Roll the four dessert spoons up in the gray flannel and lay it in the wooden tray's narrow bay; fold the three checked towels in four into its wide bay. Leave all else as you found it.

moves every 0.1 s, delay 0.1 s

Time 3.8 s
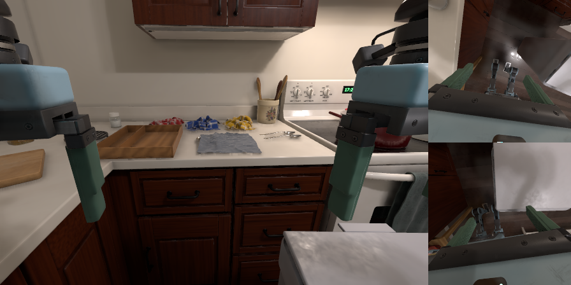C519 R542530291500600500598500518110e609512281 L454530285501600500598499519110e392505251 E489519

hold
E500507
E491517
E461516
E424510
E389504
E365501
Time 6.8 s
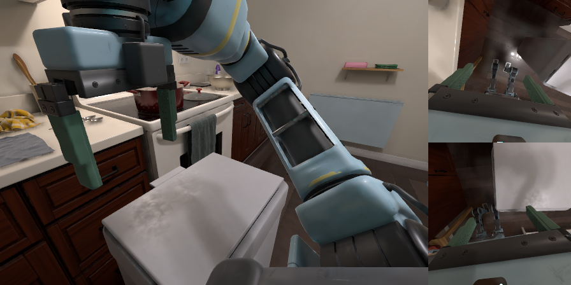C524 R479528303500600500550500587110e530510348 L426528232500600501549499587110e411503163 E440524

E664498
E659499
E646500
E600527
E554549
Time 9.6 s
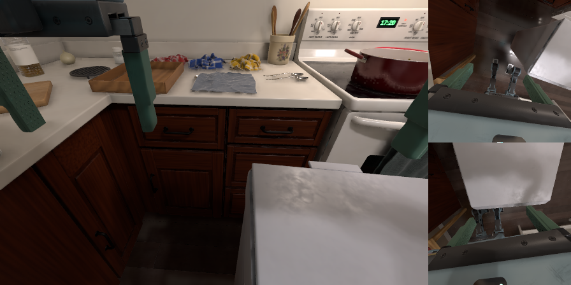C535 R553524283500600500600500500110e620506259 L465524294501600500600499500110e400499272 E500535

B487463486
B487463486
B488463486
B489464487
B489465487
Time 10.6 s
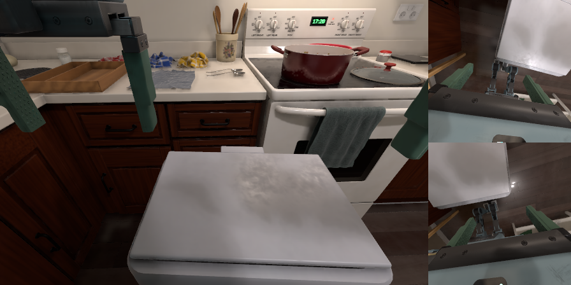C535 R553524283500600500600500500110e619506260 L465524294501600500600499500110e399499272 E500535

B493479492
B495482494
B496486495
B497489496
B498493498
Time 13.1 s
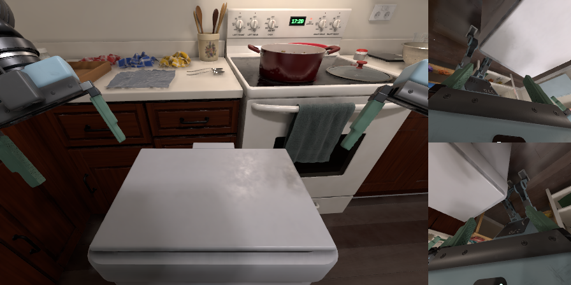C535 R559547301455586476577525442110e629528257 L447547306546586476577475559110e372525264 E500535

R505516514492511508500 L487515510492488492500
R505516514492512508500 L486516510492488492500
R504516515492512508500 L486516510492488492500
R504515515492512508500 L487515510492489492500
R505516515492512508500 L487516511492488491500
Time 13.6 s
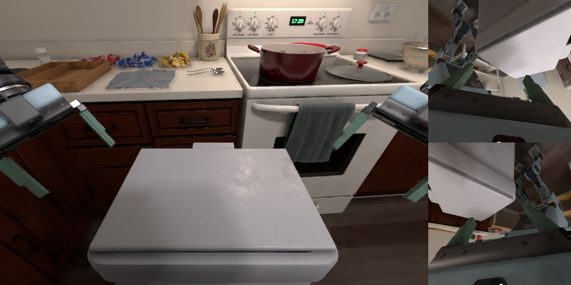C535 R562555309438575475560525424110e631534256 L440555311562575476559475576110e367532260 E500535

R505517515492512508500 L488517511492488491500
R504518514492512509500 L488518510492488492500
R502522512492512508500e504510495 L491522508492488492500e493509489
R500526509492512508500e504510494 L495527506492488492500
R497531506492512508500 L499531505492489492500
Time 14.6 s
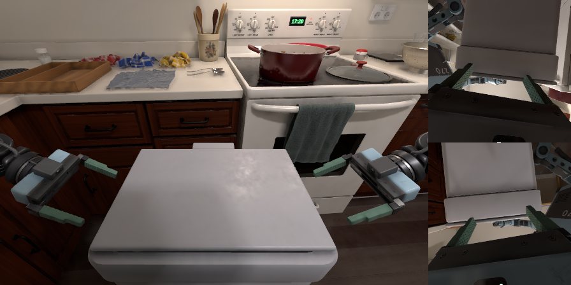C535 R561588319410543492511507401110e635552251 L435588318590543494510493599110e360551250 E500535

R489540502495508506500e497514502 L511540502495492495500e503515503
R485537501498504503500 L515537501498496497500e506513508
R486531500 L515531500499498499500
R489522500 L511522500
R494510500 L506511500
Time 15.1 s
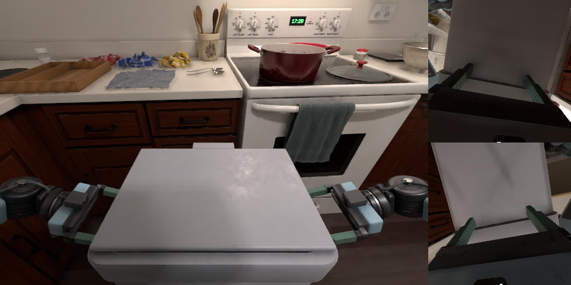C535 R555606319407536499501500400110e633558253 L441606318593536501499500600110e363557252 E500535

R498503500
hold
hold
hold
R499500501 L501499499
R496500501 L504499499
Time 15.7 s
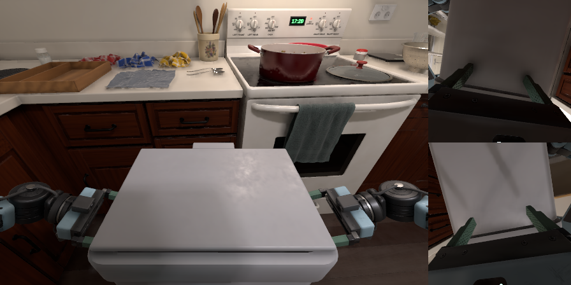C535 R554609319407536499501500400110e632559254 L443609318593536501499500600110e363559253 E500535

R494500500 L507500500
R493500500 L510500500
R493500500 L511500500
R493500499499500500500 L512499499
R490499498 L515499499
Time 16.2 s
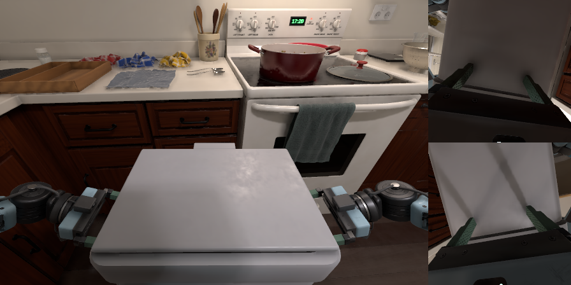C535 R552609320407537500500500400110e631559254 L444609319593537501499500600110e364559254 E500535

R489499499 L516499499
R488499499 L517499499
L518499498
hold
R487500498
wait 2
R487499499
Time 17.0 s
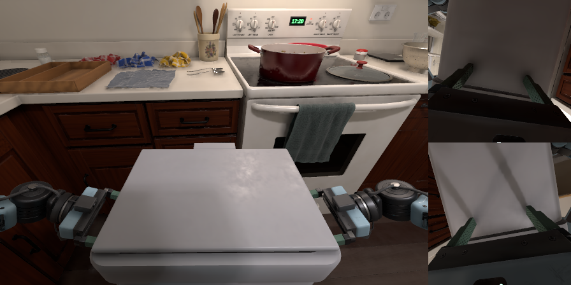C535 R552609319407537500500500400110e631559254 L444609319593538501499499600110e364559254 E500535

hold
hold
L518499498
R486499498
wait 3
R487498499 L518498498
R487496499 L518496498
R487495499 L518494498
R487494498 L517493498
R486494498 L518494498
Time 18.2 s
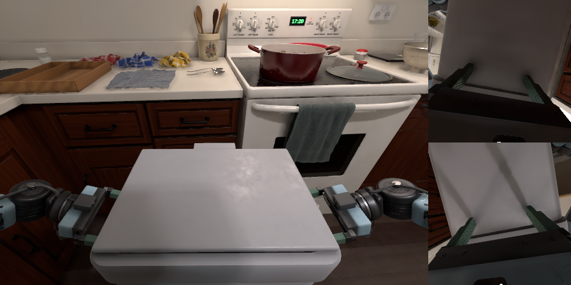C535 R552608320407537500500500400110e632559254 L444608319593538501499499600110e363558253 E500535

R487494498 L517494498
R487495499 L517494497
R487495499 L517494497
R487494498 L517494498
R487494498 L517494498
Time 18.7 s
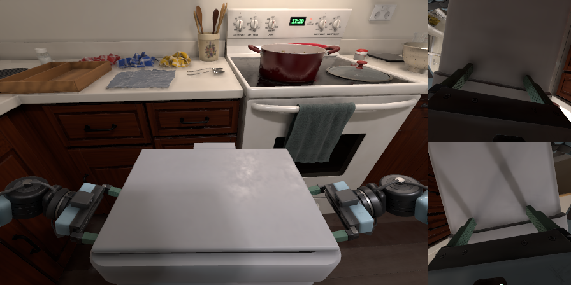C535 R552605320407537500500500400110e632558254 L444605319593538501499500600110e363557253 E500535

R487496498 L517495498
hold
hold
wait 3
B500498500
B500491500
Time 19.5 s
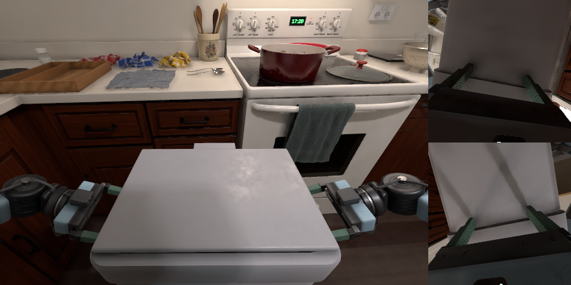C535 R552604319407537500500500400110e633557253 L444604319593537501499500600110e363557253 E500535

L518499499 B500483500
B500477500
R490500499 B500476500
B500480500
B500488500
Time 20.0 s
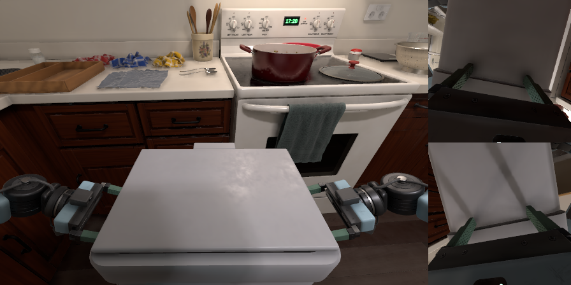C535 R552604320407537500500500400110e631557253 L444604319593538501499500600110e361557253 E500535

hold
hold
hold
hold
hold
hold
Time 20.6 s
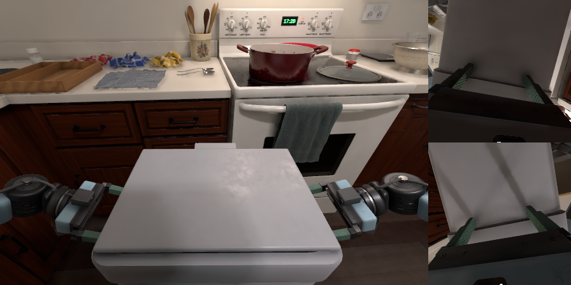C535 R552604320407537500500500400110e632557253 L444604319593537501499500600110e363557253 E500535

hold
B500499500
B500497500
B500496500
B500496500
B500495499
B500494499
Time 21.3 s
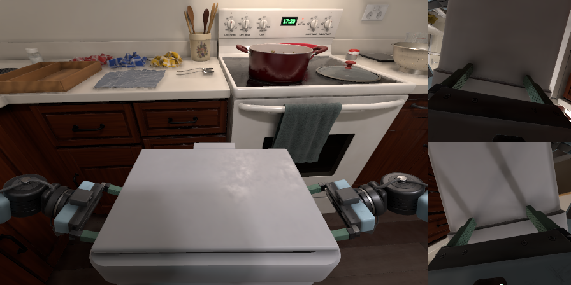C535 R552604320407537500500500400110e633557253 L444604319593537501499500600110e363557253 E500535

B500493500
B500493500
B500492500
B500491500
B501491500
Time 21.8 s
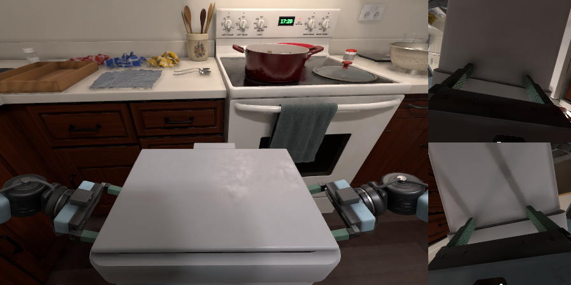C535 R552604320407537500500500400110e632557253 L444604319593537501499500600110e363557253 E500535

B501491499
B500490499
B500490500
B500489500
B500489500
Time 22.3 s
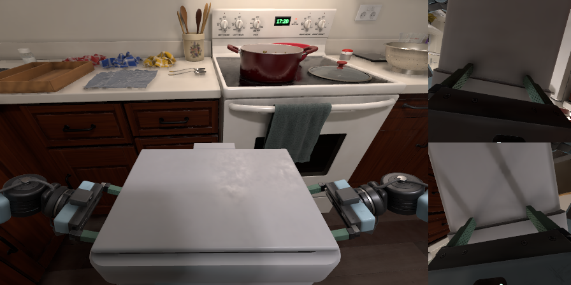C535 R552604320407537500500500400110e632557254 L444604319593537501499500600110e363557253 E500535

B500490500
B500490500
B500490500
B500490500
B501490500
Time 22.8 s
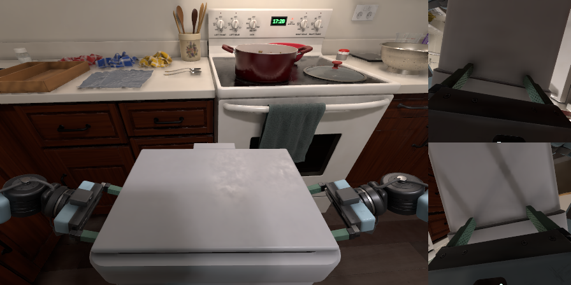C535 R552604320407537500500500400110e632557253 L444604319593537501499500600110e362557253 E500535

B501490500
B500491500
B500492500
B500493500
B500493500
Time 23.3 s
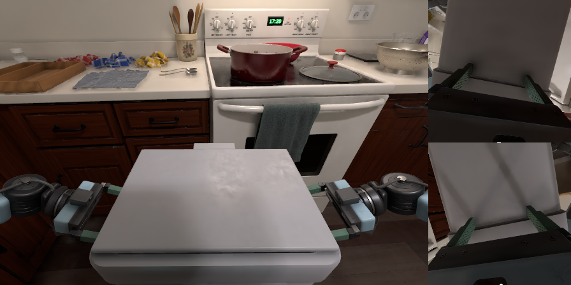C535 R552604320407537500500500400110e632557254 L444604319593537501499500600110e362557253 E500535

B500494500
B500495500
B500495500
B500496500
B500497500
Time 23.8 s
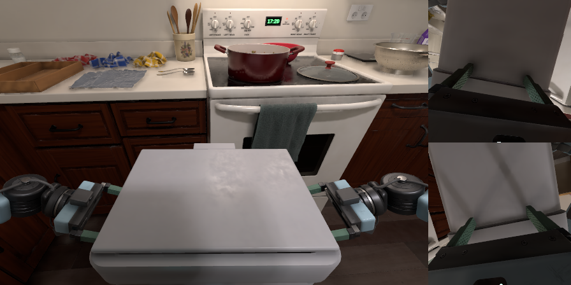C535 R552604320407537500500500400110e632557253 L444604319593537501499500600110e363557253 E500535

hold
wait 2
B500499500
B500497500
B500496500
B500496500
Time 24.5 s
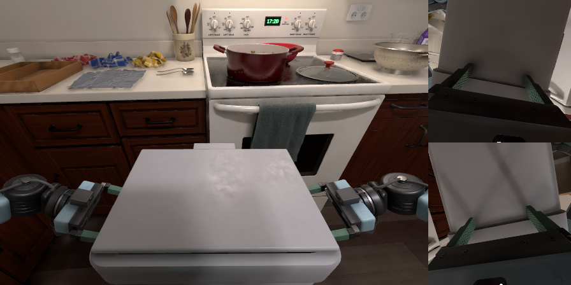C535 R552604320407537500500500400110e633557253 L444604319593537501499500600110e363557253 E500535

B500495499
B500494499
B500494500
B500493500
B501492500
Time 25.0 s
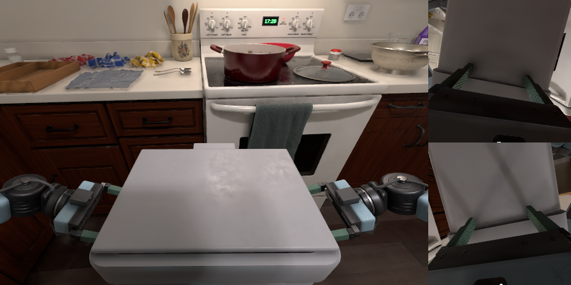C535 R552604320407537499500500400110e633557253 L444604319593538501499500600110e363557253 E500535

B501491500
B500491500
B500491500
B500490500
B500490500
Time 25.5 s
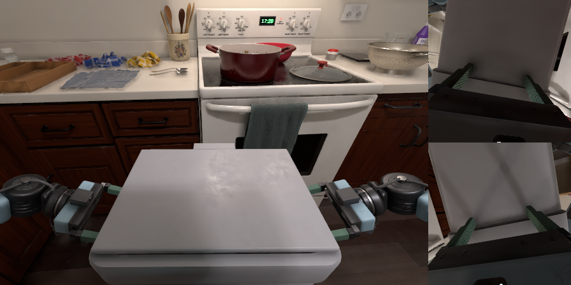C535 R552604320407537499500500400110e632557254 L444604319593537502499500600110e363557253 E500535

B500490500
B500490500
B500489500
B500489500
B500490500
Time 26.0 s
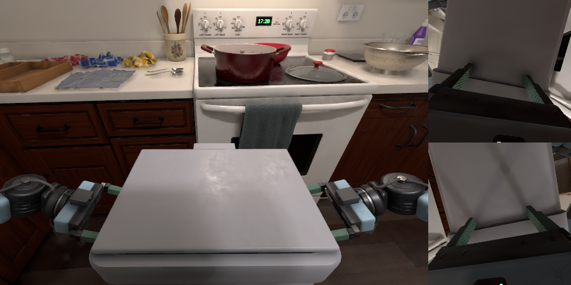C535 R552604320407537500500500400110e633557253 L444604319593537501499500600110e363557253 E500535

B501490500
B501490500
B500490500
B500491499
B500492499
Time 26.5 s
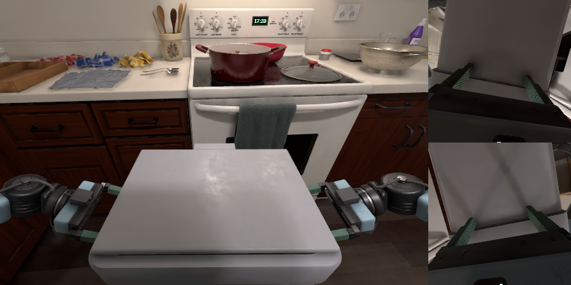C536 R552604320407537499500500400110e632557253 L444604319593538501499500600110e363557253 E500535

B500493500
B500493501
B500493500
B500494500
B500495500
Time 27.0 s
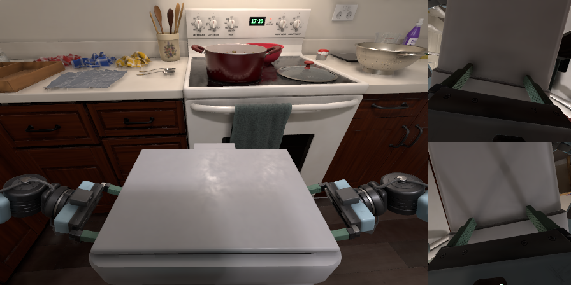C535 R552604320407537500500500400110e632557253 L444604319593537501499500600110e363557253 E500535

B500496500
B500497500
hold
hold
B500499500
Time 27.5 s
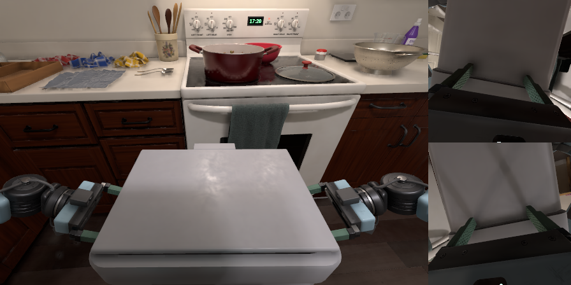C535 R552604320407537500500500400110e632557253 L444604319593537501499500600110e363557253 E500535

hold
B500498500
B500497499
B500496500
B500496500
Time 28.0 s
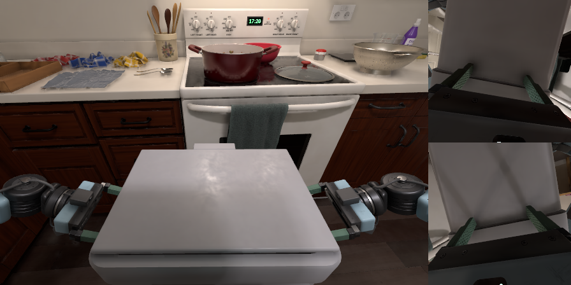C535 R552604320407537499500500400110e632557253 L444604319593537502499500600110e363557253 E500535

B500495500
B501494500
B501493500
B500492500
B500492500
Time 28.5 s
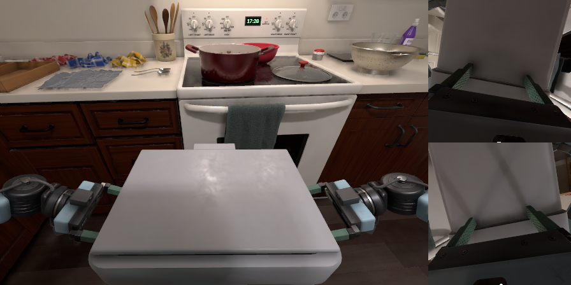C536 R552604320407537499500500400110e632557253 L444604319593537501499500600110e363557253 E500535

L518499497 B500492500
B500491500
B500490500
B500490499
B500490499
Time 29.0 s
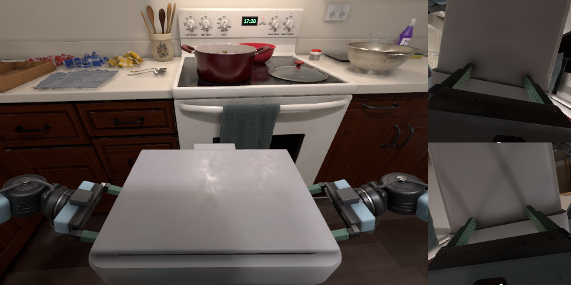C535 R552604320407537499500500400110e632557253 L444604319593538502499500600110e363557253 E500535

B500489500
B500489500
B500489500
B501490500
B501490500
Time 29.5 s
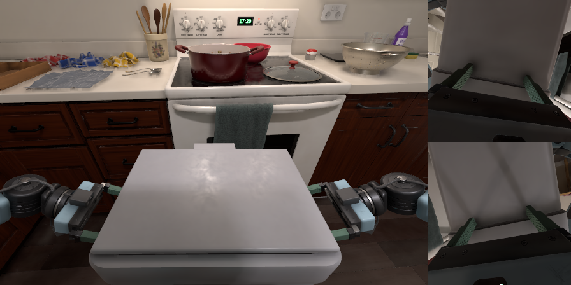C535 R552604320407537500500500400110e632557253 L444604319593537501499500600110e362557253 E500535

B500490500
B500490500
B500491500
B500491500
B500492500
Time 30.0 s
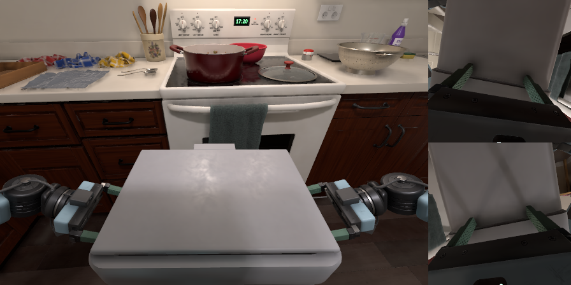C535 R552604320407537499500500400110e632557253 L444604319593538502499500600110e362557253 E500535

B500492500
B500493500
B500494500
B500495500
B500495500
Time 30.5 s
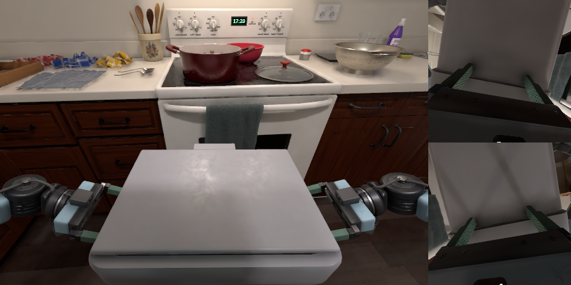C535 R552604320407537499500500400110e632557253 L444604319593537502499500600110e363557253 E500535

B500496500
B500497500
hold
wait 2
B500499500
B501497500
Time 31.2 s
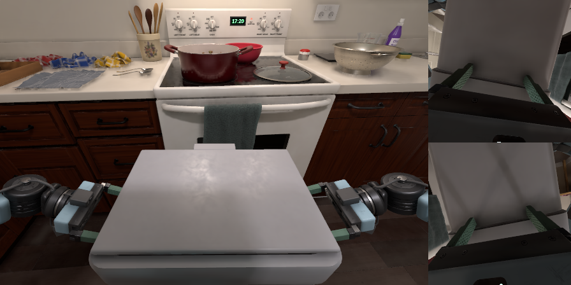C535 R552604320407537499500500400110e632557253 L444604319593537502499500600110e363557253 E500535

B501496500
B500495500
B500494500
B500493499
B500493499
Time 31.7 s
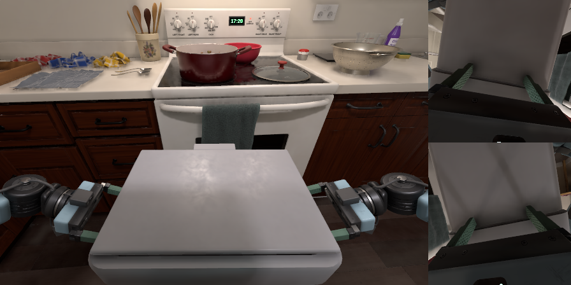C535 R552604320407537500500500400110e632557254 L444604319593537501499500600110e363557253 E500535

B500492500
B500491500
B500491500
B500490500
B500490500
